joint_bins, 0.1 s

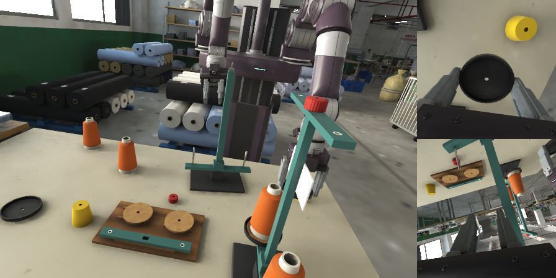R joints -30 15 58 112 9 -63 8, 426 -12 273, 80 30 -53, -29 95 11, 34. L joints 14 61 25 69 -1 24 -1, 498 296 94, 2 1 -100, -21 98 1, 85. Torso joints 832. Base. Camera 1098 233 460, -85 -31 -42, -38 92 10

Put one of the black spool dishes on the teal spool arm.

140 129 124 129 120 143 134 91 120 115 133 141 127 124 129 203 128 128 128 128
